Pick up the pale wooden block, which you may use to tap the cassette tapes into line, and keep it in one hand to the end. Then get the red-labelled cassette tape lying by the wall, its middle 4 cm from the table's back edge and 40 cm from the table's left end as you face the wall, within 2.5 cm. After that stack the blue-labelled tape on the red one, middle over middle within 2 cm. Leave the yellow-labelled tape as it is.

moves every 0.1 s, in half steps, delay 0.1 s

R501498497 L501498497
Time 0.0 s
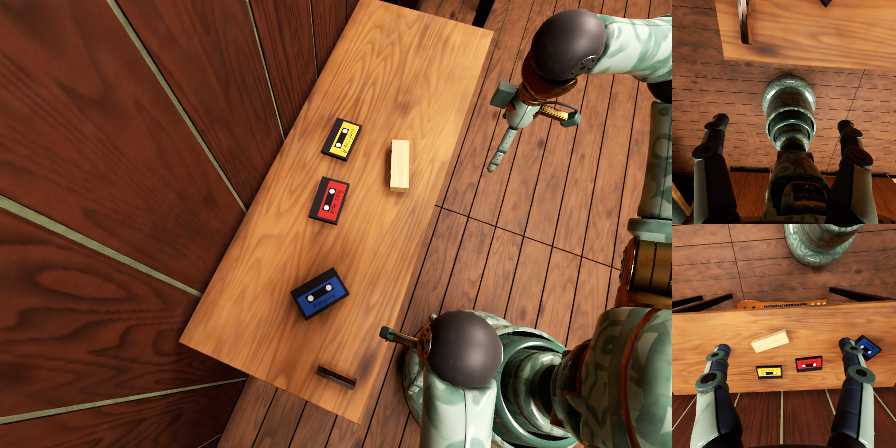C569 R558617328500600500462500407083t500451596i500549597e616597340 L526631253500600500538500593083t500550596i500451597e523598191

Rt500498499i500502499
Rt500491495i500509495
Rt500483489i500517489
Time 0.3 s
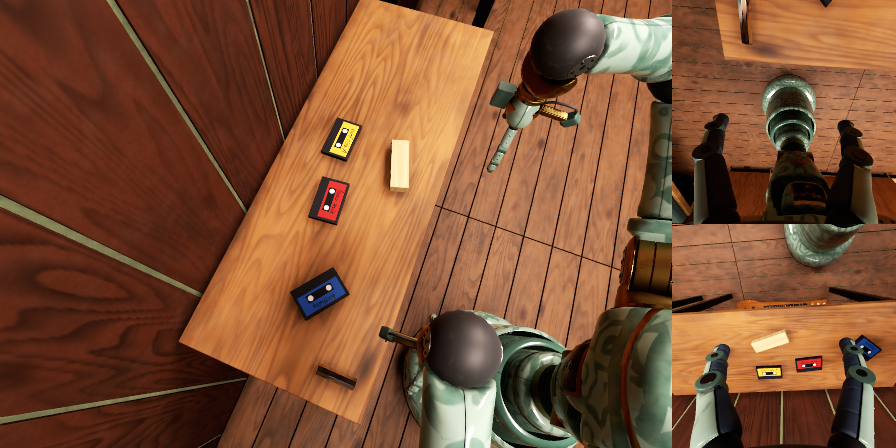C569 R558617328500600500462500407083t500449596i500550596e616597340 L526630253500600500538500593083t500550596i500451597e523598191

Rt500480485i500521485
Rt500484487i500517486
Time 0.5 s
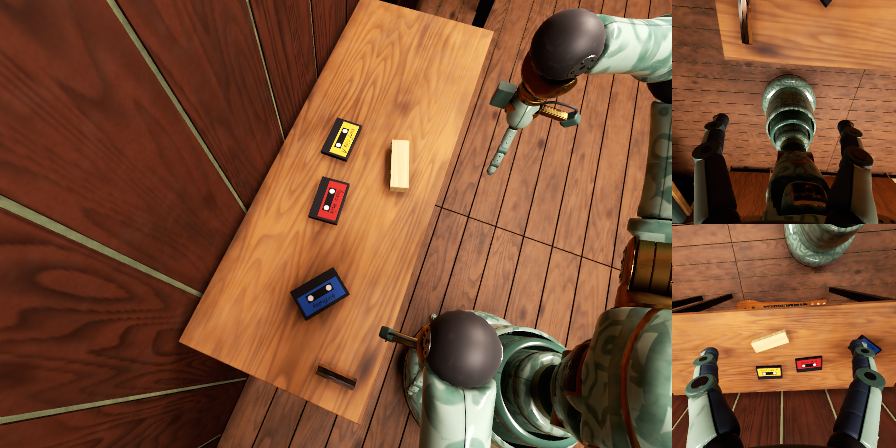C569 R558617328500600500462500407083t500439590i500559591e616597340 L526630253500600500538500593083t500550596i500451597e523598191

hold
hold
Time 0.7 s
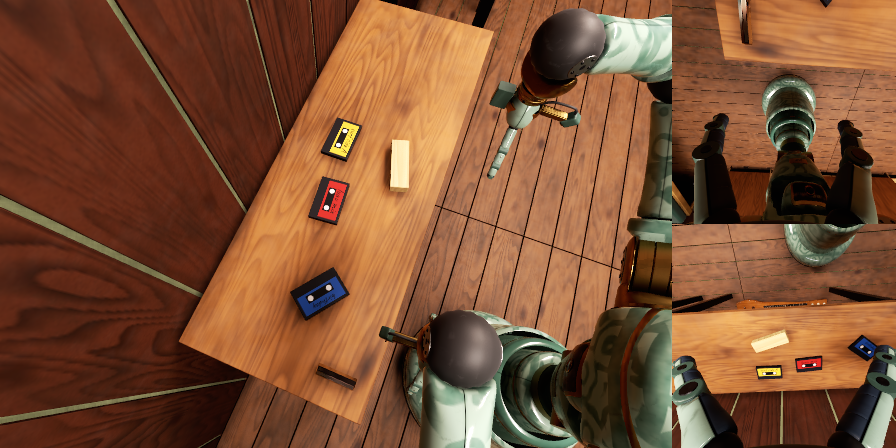C569 R558617328500600500462500407083t500429581i500570583e616597340 L526630253500600500538500593083t500550596i500451597e523598191

Ri500504496
Ri500503497 Lt500499500i500501500
R486508496503508505500t500511509i500495504 Lt500490500i500512500
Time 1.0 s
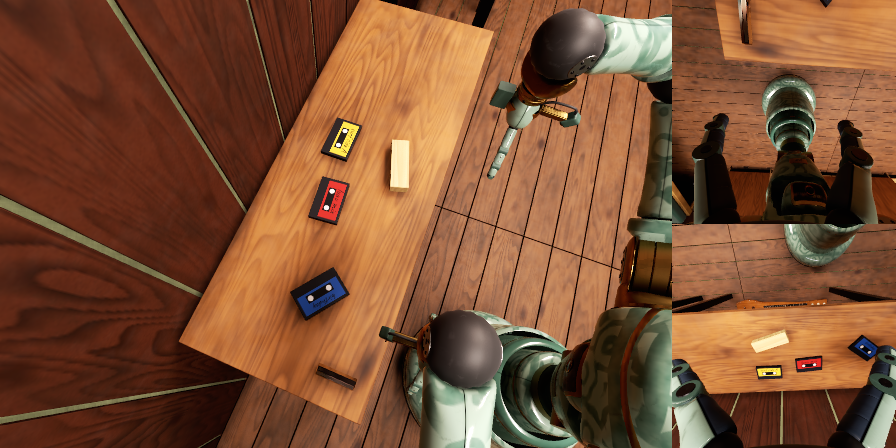C569 R558617328500600500462500407083t500427579i500571582e616597340 L526630253500600500538500593083t500550596i500451597e523598191

R462522493505518513500i500495504e478510505 Lt500488500
R435538489503530523500i500495504e466510504 L502500499i500508500
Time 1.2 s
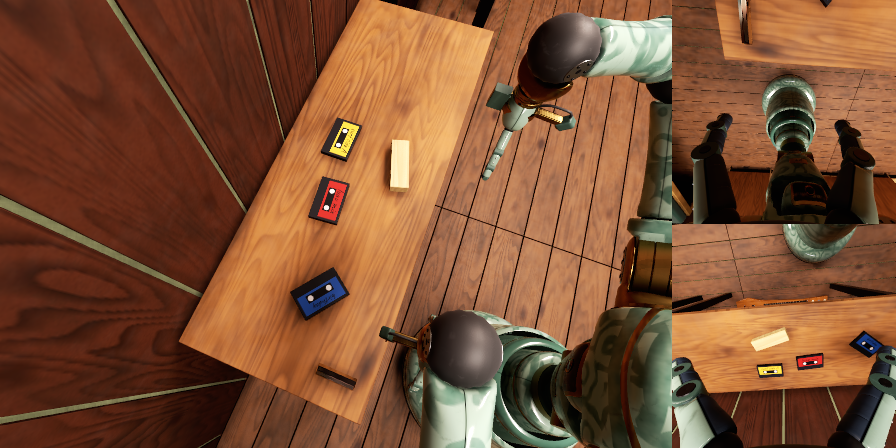C569 R554619327496600502456500410083t500434586i500567585e614597340 L526630253500600500538500593071t500542597i500460597e523598191

R411552486503542532500t500500499i500495503e459510504 Lt500489501i500517501
R399558483503550537500t500498499e449512502 Lt500501500i500502500
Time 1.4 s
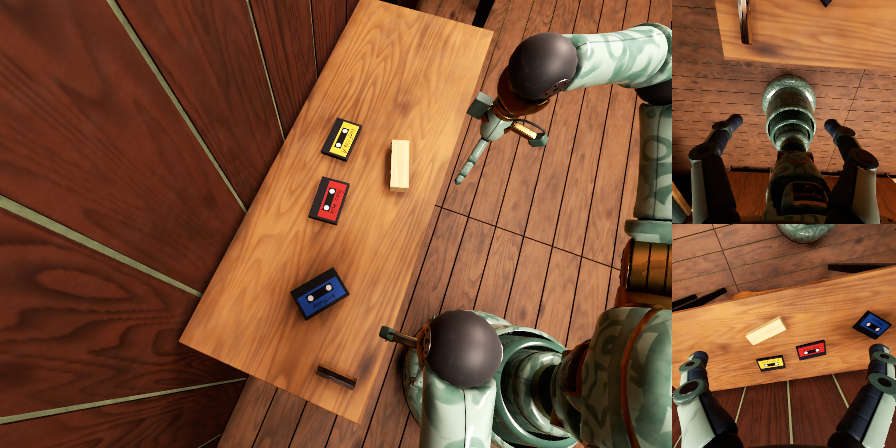C569 R544625326485599504443495418083t500437588i500565587e610598341 L526631254500600500538500593062t500537597i500464597e523598191

R396560482500550538500t500499500i500497502e444510498 Lt500501499
R394562483496550543500t500501501i500495503 Lt500502499i500498499
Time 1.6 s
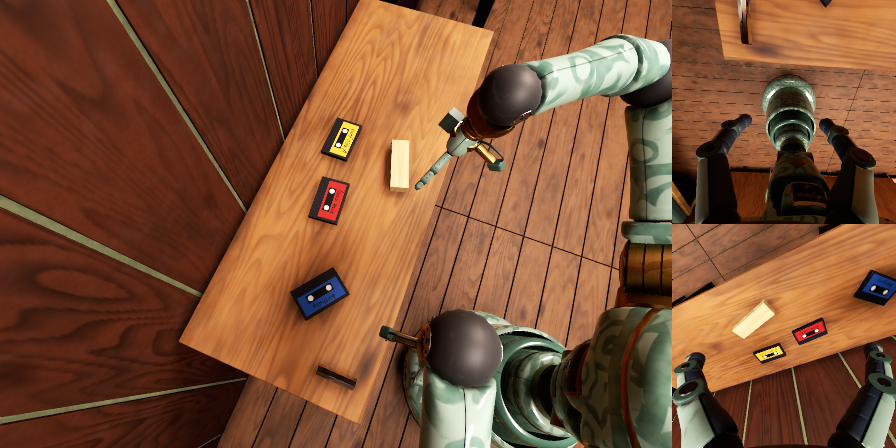C569 R532631324472596509430486430083t500435586i500562588e604599341 L526631254500600500538500593059t500537597i500467598e523598191

R395562485492550545500t500510506i500483509 Lt500487500i500522497
R401562491485552544500t500502502i500494504 L503504514504508500500t500499500i500498499
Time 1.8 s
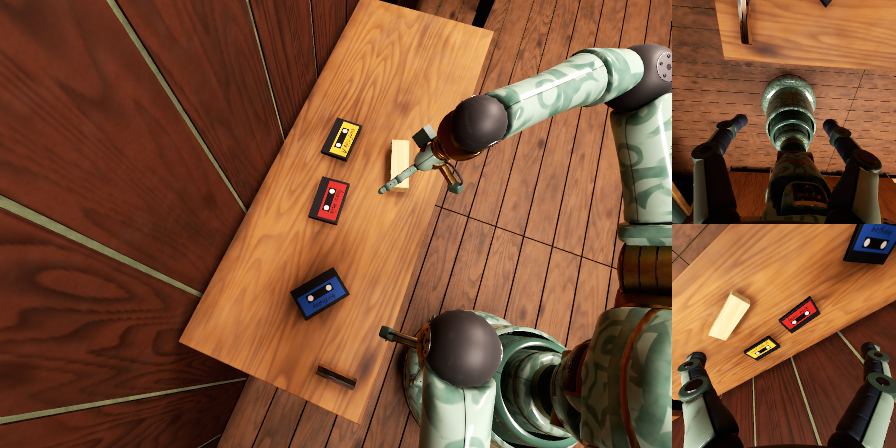C569 R523637323462592512423476441083t500436587i500561589e601600340 L526631253500600500538500593060t500537596i500466597e523598191

R410558500479556545500t500500501i500504498 L504516538513518500500t500502500
R424552511473558543500t500497498 L505528570522530500500i500487500
